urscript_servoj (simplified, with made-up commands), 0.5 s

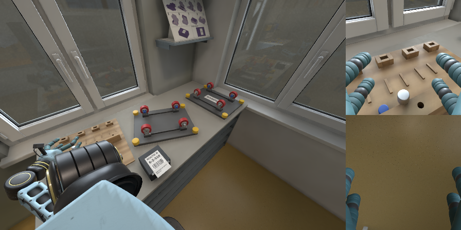R joints 53 92 -121 132 32 -45 56, 173 -338 573, 1 0 -100, 99 16 1, 112, tips 19 -66 131, 19 66 131, -19 66 131, -19 -66 131. L joints -20 -4 112 98 89 -64 21, -7 689 776, 63 74 -23, 77 -64 2, 76, tips 18 46 131, 19 -46 131, -19 -46 131, -19 46 131. Torso joints 557. Base. Head 44 41. Camera 110 58 1266, 54 53 -65, 70 -72 0
right: servoj([0.9254, 1.6076, -2.1062, 2.2975, 0.5591, -0.7846, 0.9742])
right: rq_move(0)
right: set_thumb([0.019, -0.066, 0.131])
right: set_index([0.019, 0.066, 0.131])
right: set_middle([-0.019, 0.066, 0.131])
right: set_ring([-0.019, -0.066, 0.131])
left: servoj([-0.3517, -0.0691, 1.9620, 1.7156, 1.5529, -1.1233, 0.3748])
left: rq_move(82)
left: set_thumb([0.018, 0.046, 0.131])
left: set_index([0.019, -0.046, 0.131])
left: set_middle([-0.019, -0.046, 0.131])
left: set_ring([-0.019, 0.046, 0.131])
set_torso([0.557])
set_base([0.000, 0.000, 0.0000])
set_head([0.7692, 0.7124])

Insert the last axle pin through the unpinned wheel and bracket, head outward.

left: servoj([-0.3546, -0.0677, 1.9576, 1.7106, 1.5468, -1.1238, 0.3832])
left: rq_move(153)
left: set_thumb([0.018, 0.028, 0.131])
left: set_index([0.019, -0.029, 0.131])
left: set_middle([-0.019, -0.029, 0.131])
left: set_ring([-0.019, 0.030, 0.131])
set_base([0.000, 0.000, 0.0001])
set_head([0.7662, 0.7140])
